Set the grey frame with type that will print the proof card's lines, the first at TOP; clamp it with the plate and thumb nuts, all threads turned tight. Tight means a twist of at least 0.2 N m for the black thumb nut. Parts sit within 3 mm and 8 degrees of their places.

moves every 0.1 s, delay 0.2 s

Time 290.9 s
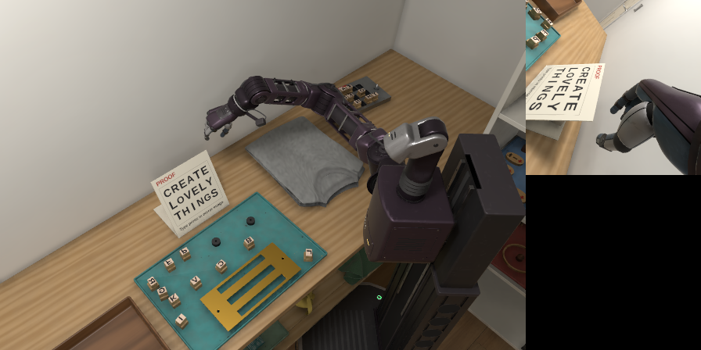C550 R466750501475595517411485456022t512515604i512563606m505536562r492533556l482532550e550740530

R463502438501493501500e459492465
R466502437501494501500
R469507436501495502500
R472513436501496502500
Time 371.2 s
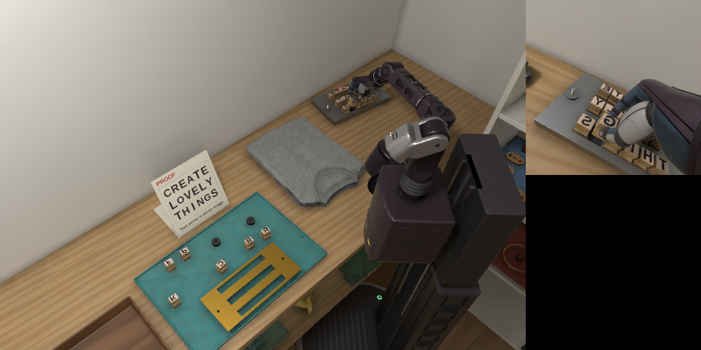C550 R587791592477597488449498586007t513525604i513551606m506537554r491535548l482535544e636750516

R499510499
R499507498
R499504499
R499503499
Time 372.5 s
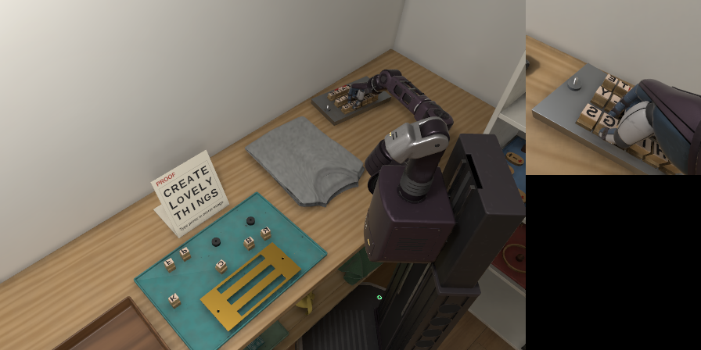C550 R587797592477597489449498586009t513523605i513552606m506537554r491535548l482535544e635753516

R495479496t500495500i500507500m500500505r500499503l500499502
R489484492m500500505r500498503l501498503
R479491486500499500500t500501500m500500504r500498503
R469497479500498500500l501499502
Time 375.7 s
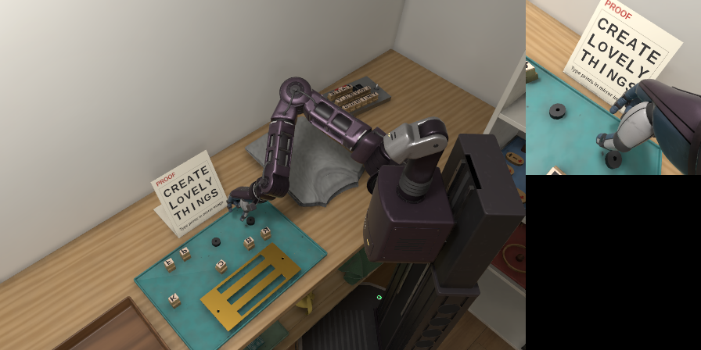C550 R480790455481596481427500568022t513516605i513563606m506537562r492534555l482532550e523716504

R487509442e481505441
R491511454e487509453
R495510469e493507471
R498507481
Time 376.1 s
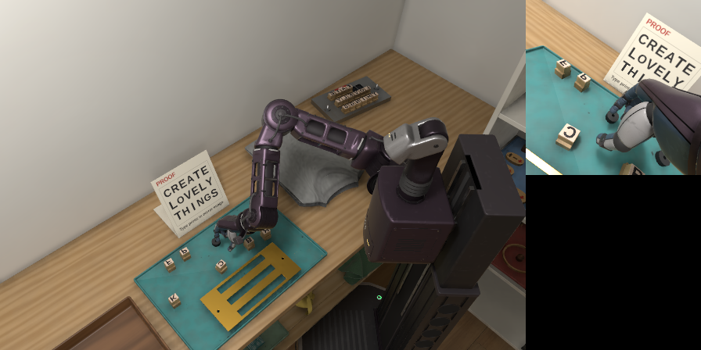C550 R473792430482596481426500568022t513516605i513563606m506537562r492534555l482532550e511714478

R500503491
hold
R501500499
hold
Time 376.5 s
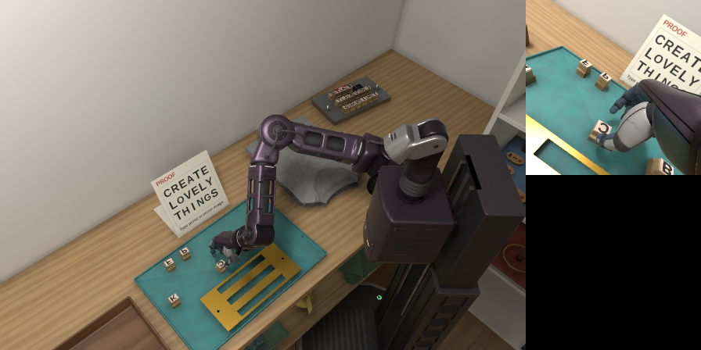C550 R471795421482596480426500568022t513516605i513563606m506537562r492534555l482532550e509716469

hold
hold
hold
R502500500
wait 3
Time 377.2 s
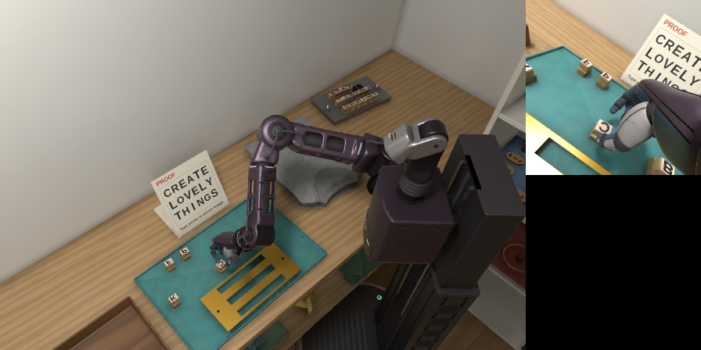C550 R471795421482596480426500567022t513516605i513563606m506537562r492534555l482532550e509717469

R501506499500499500500t500505500i500494500
R501512499
R501514499t500505500i500493500
R501511499t500505500i500493500
R501506499t500505500i500493500
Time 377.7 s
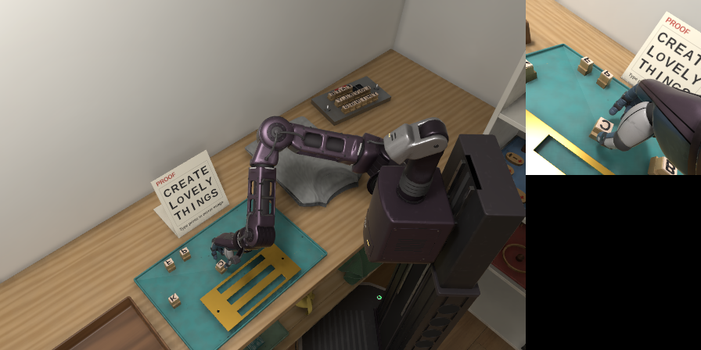C550 R471797421482596480426500567016t513519605i513559606m506537562r492534555l482532550e509718469

Rt500505500i500493500
Rt500504500i501493500
Rt500503499i501495498
Rt500505498i501493497m500500498r500500498l500501499
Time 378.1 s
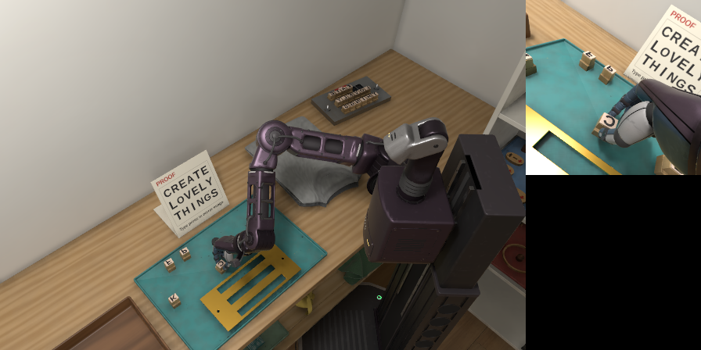C550 R471800421482596480426500567008t513524605i513552606m506537562r492534555l482532550e508721469

Rt501506498m500500497l501500498
R501496499r500500498
R501490499i501495499m500500497r500500498l501500498
R501482499r500500498
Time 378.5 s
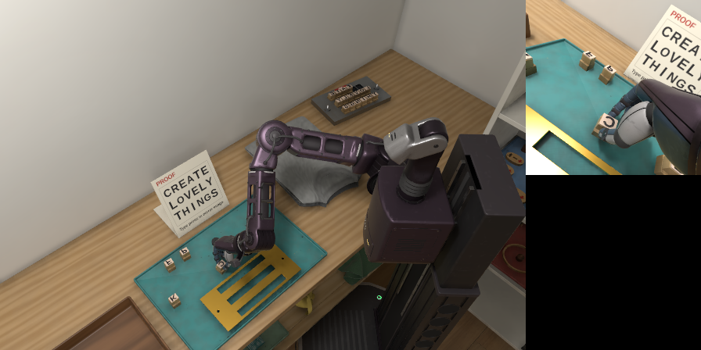C550 R471800421482596480426500567008t512523605i513550605m506537561r492534554l482533549e508721469

R501477500e504483504
R500477499e505481504
R501479500500499500500t500506499m500500499r500501499l500501499
R502485507500496500500
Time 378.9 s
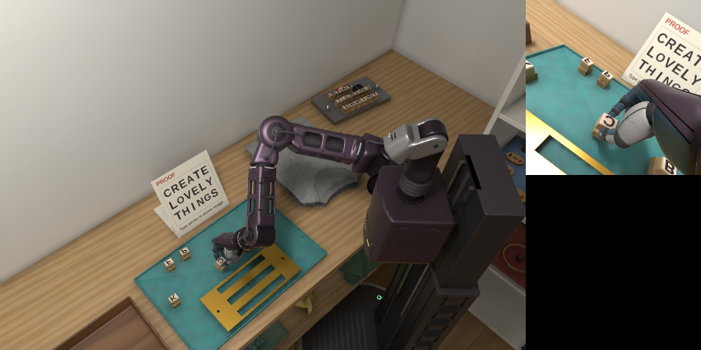C550 R472795421482596480426500567007t513524604i513551606m506537558r492534552l483533547e509717470

R504490518500492500500
R507496537500485500500
R511501553500478500500
R517503561499473500500e535513591
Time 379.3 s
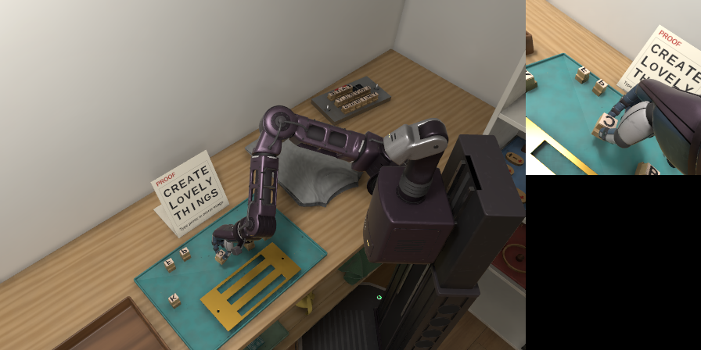C550 R472789424483596479422500563007t513524605i513551606m506537557r492535551l482534546e511712475

R520504559499472499500e545526592
R518503545500478500500e543528572
R513503528500485500500e532522544
R507508511e516520522
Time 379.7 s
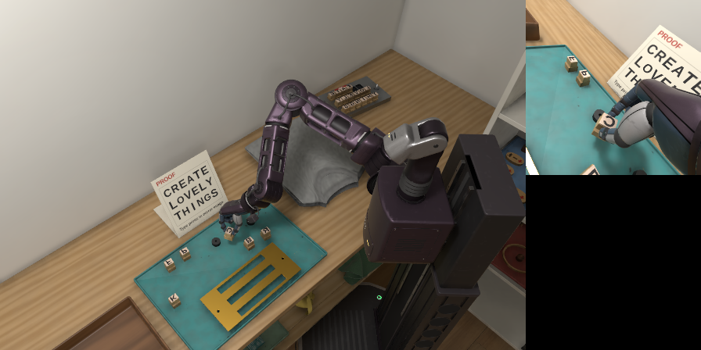C550 R478789445491596474406501535007t513524605i513551606m506537557r492535551l482534546e524716505

R502514503
R500518500500500500500
R500518500
R501516500
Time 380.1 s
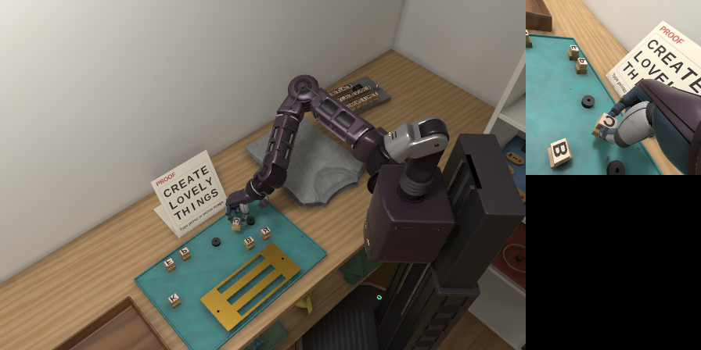C550 R481791453494596473402500522007t512524605i513551606m506537557r492535551l482534546e532724517

R501512499
R501508499
R500505499
R500503499
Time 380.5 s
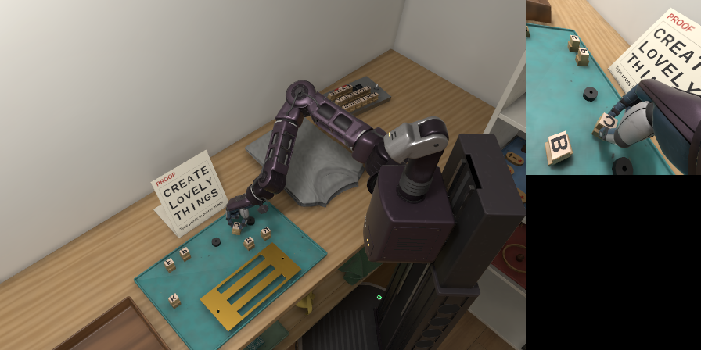C550 R481799453494596473402500522007t512524605i513551606m506537557r492535551l482534546e531728517

hold
hold
Rt502505499r500500499
hold
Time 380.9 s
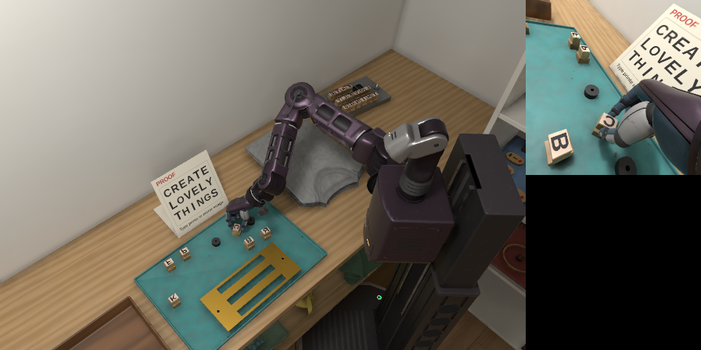C550 R481800453494596473402500522007t512524605i513551606m506537557r492535551l482534546e530729516

Rt501503499i500497499
R501498499t499500500i500501500r500500501
R501496499t499498500i500502500
R501493499t499496500i500504500
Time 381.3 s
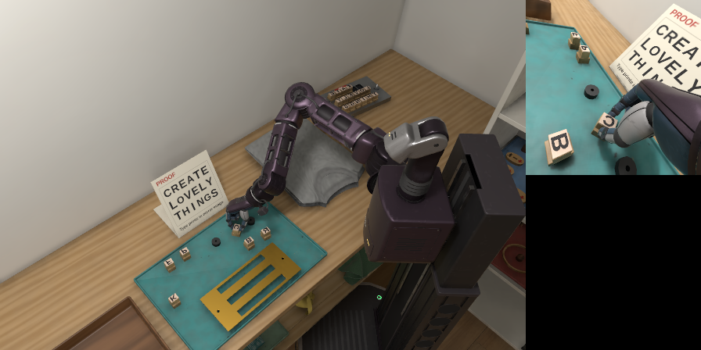C550 R481800453494596473402500522008t514524605i513551606m506537557r492535550l482534546e530729516

R501488499t500490500i500512500m500500501r500500501l500500501
R501481499t500492500m500500502r500500502l500499502
R500478499503500500500t500496500i499507500m500501503l500499502e502483500
R500481499507500499500m500500504l500499502e497480494
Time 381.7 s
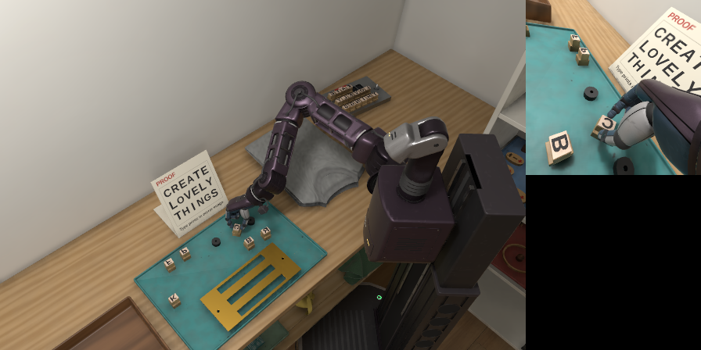C550 R481798453494596473402500522015t513519605i513556606m506537557r492535551l482534546e531728517

R500487497514499497500t500501500i500500499r500500502e487478481
R500494495523498495500m499499502l500500501e477476467
R499501494530498494500l500500501e469478453
R499507493533498494500m500500501r500500501e467482444
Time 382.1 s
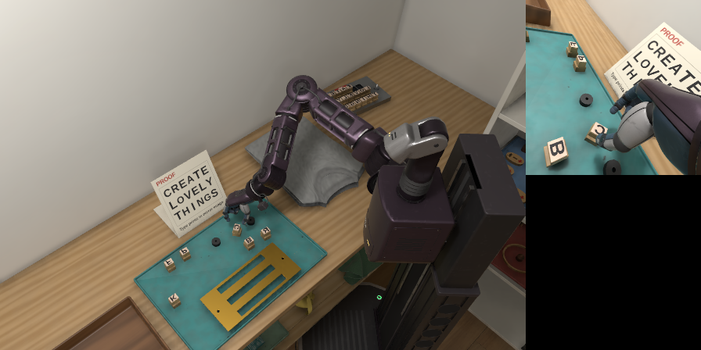C550 R481791453496598481402500522022t513515605i512563606m506537561r492534553l482533549e530721514

R500511494529498495500r500499501e472484443
R501512495521499496500e480486451
R501508498512499498500e489491466
R501503499
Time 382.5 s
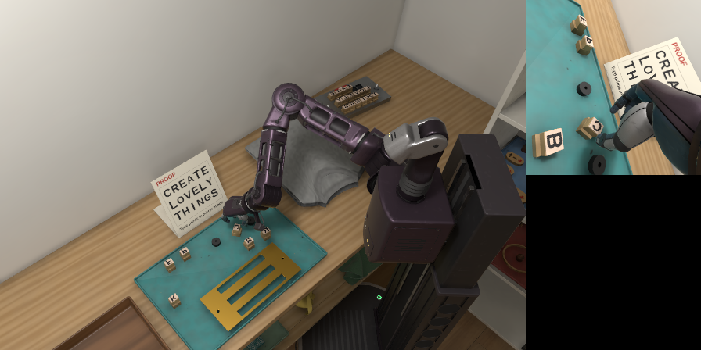C550 R481793452504598520402500519022t513516605i513563605m505537562r492534555l482533549e518713495

R501500500502500500500
hold
hold
R500500498
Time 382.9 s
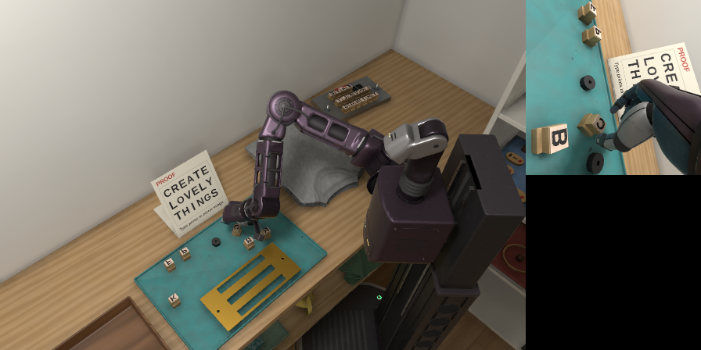C550 R481795452506595530402500518022t513516605i513563605m506537562r492534555l482533549e515711487

hold
R501503499t500506500i500496500
R502509498500499500500
R502513498
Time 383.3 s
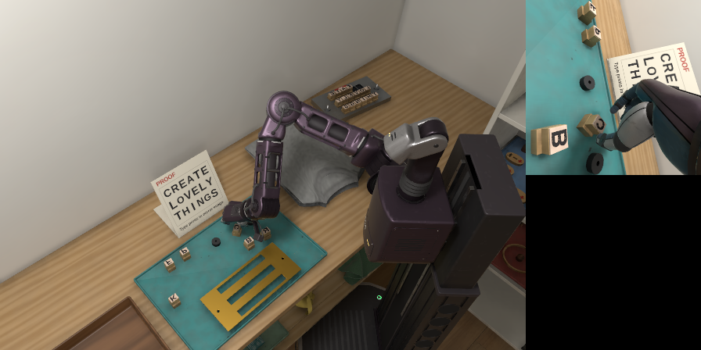C550 R481795452506595531402500518022t513516605i513563605m506537562r492534555l482533549e515711486

R501513498t500505500i500496500
R500508499t500505500
R501504499i500496500
Rt500505500i500496500
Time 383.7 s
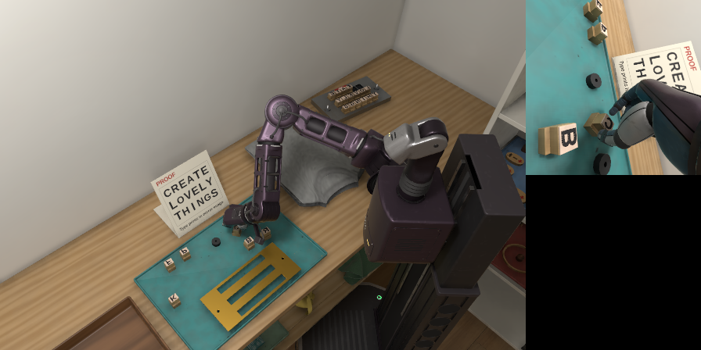C550 R481799452506595531402500518013t513522605i513559605m506537562r492534555l482533549e514714486

Rt500505500i500496500
Rt500505500i500496500
Rt500503498i500497499
R500497499t501507497i501493498m500500497r500500498l501501499
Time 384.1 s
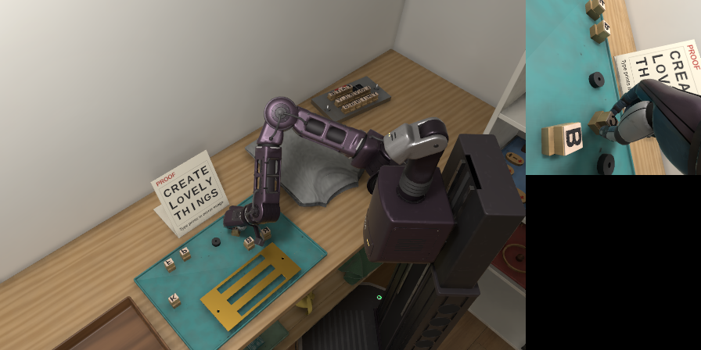C550 R481801452505595531402500518007t513527605i513555605m506537562r492534555l482533549e513715486

R500493499l501500498
R501486499t500508498i501493498r500500497
R501480499m500500497l500500498
R501476499r500500498l500500498e507482504
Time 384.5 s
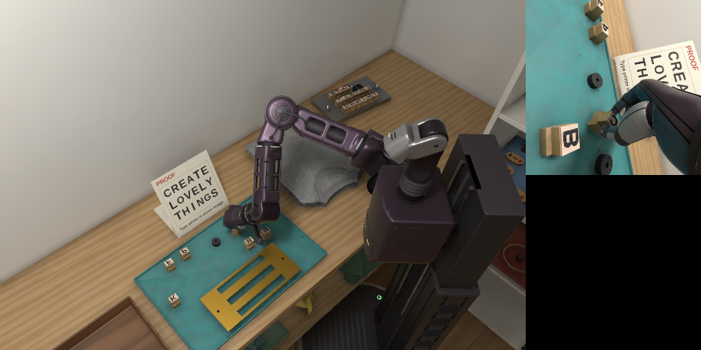C550 R481799452505595531402500517005t513528604i513554605m506537560r492534554l482533548e514714486

R501475499i501493498m500500497r500500498e508480503
R501480499m500500497r500500498l500500498
R501489499
hold
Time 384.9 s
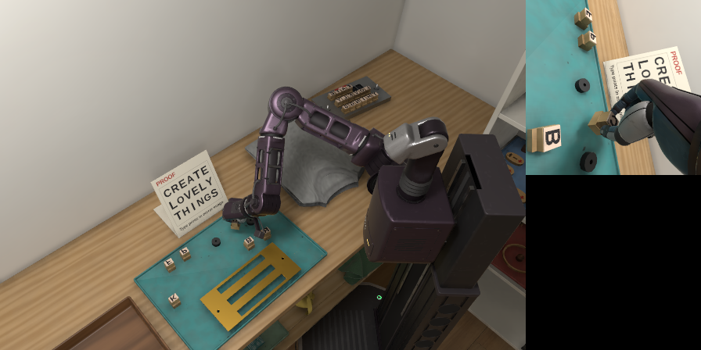C550 R481790452505595530402500517005t512528604i513554605m506537557r492533551l482533546e516708487

Rt501508498m500500499r500501499l500501499
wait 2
R501499499r499501499l500501499
R501497502
R501493507
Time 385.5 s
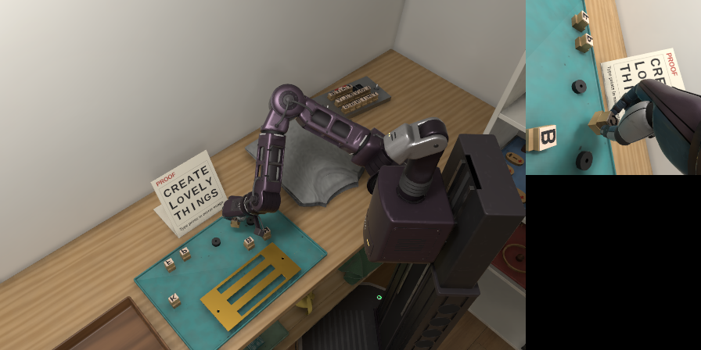C550 R481789452505595531402500518005t512528604i513554605m506537554r492534549l482534544e517706488

R501492517
R502494530500501500500
R503497545500502500500e521499538
R505498559500503500500e530499548
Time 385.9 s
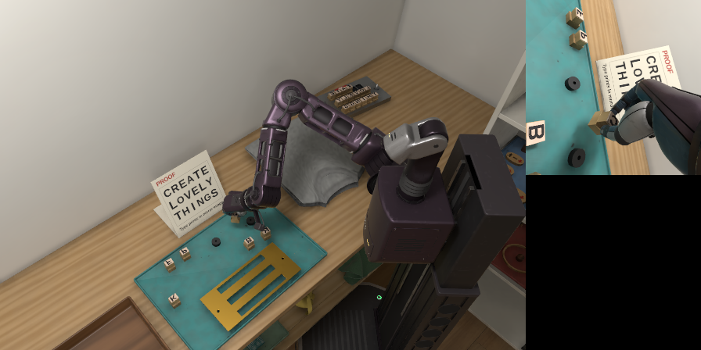C550 R481787456505595531402500518005t512528604i513554605m506537554r491535549l482535544e519705491

R508499567500504500500e538503553
R511500570500504500500e546516559
R513500570500505500500e553529561
R515500570500505500500e560541559
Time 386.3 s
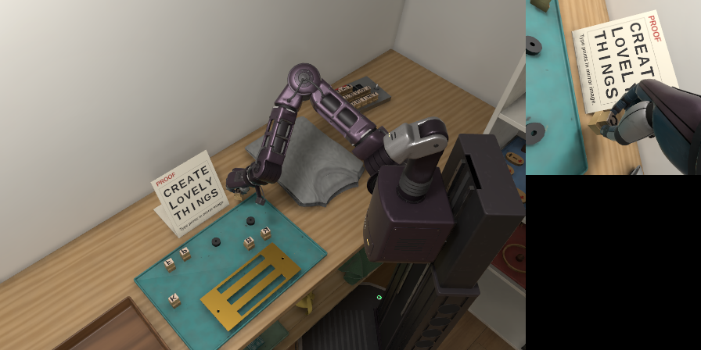C550 R483786479507595530402500522005t512528604i513554605m506537554r491535549l482535544e530705508

R517499569500506500500e564547550
R520500568501507500500e566547540
R525500568501508500500e566543529
R530500566501508500500e565536520
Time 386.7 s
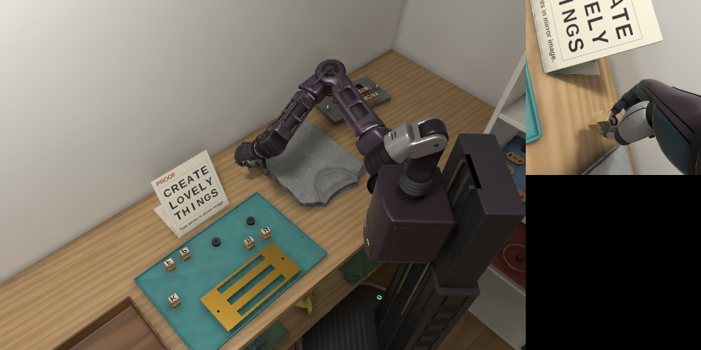C550 R489786506509595528404500528005t512528604i513554605m506537554r491535549l482535544e552719530

R535500563501508500500e564532512
R540499558501508500500e561529506
R545500555501509500500e561524500
R549500551500510500500e558518495
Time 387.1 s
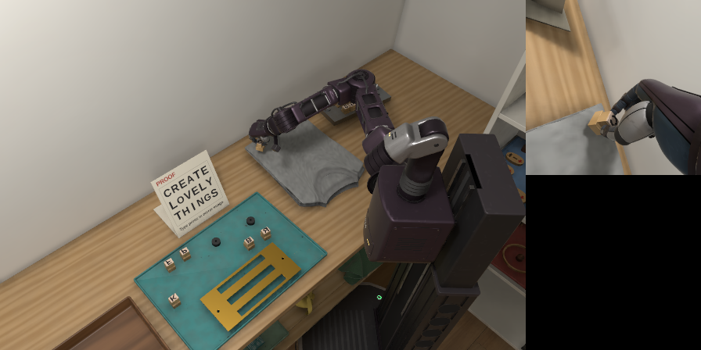C550 R500786529511595528407500537005t512528604i513554605m506537554r491535549l482535544e577734538

R552500550500510500500e556513491
R553499548501509500500t502507498r500501499e551510488
R553500548501509499500e549512485
R553500547501510500500
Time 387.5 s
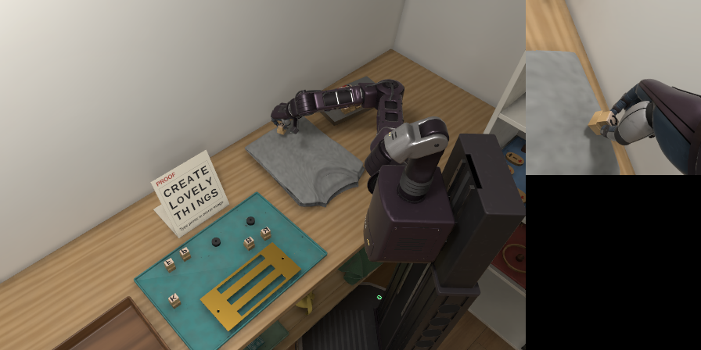C550 R521786552515595526413500550005t513528604i513554605m506537554r491535549l482535544e600742536

R553500547500510500500
R554500547500510500500
R554499547500510499500e526504486
R553500547501510499500e520504488
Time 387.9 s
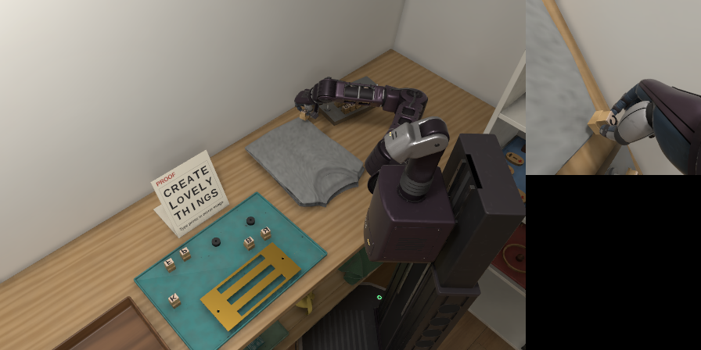C550 R543786571518595524420500560005t514528604i513554605m506537554r491536548l482535543e617745530

R553500547501510500500e514504491
R553500547501510500500e510499494
R553499547501510500500e505499497
R553499548501510500500e499499501
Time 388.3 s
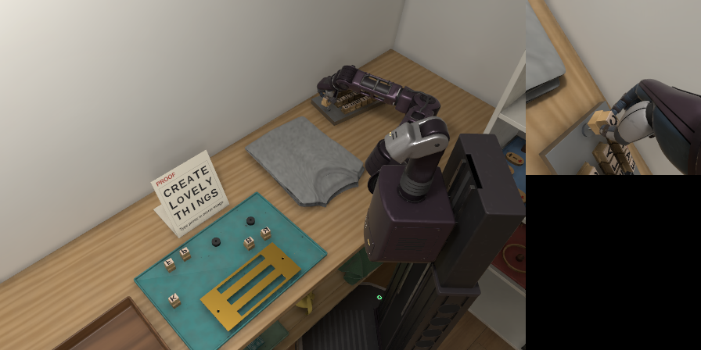C550 R564786589521595521429500570005t514528604i513554605m506537554r491536548l482535543e626747525

R550500549501510500500e491499506
R547502553500510499500e478498513
R540503551501510499500
R532504544501508499500
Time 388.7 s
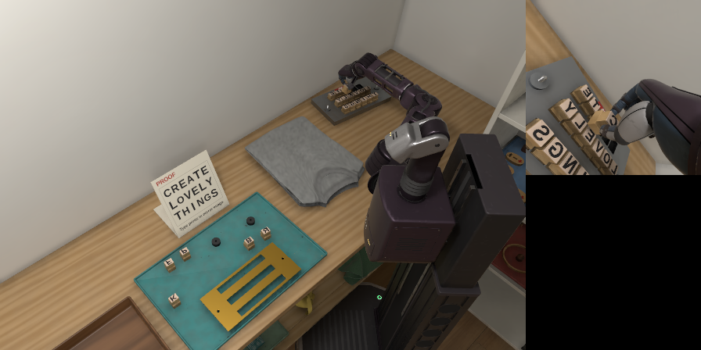C550 R585786608524595518439500579005t514528604i513554605m506537554r491536548l482535543e626746525

R523504532501506499500
R514503520501504499500
R507501510
hold
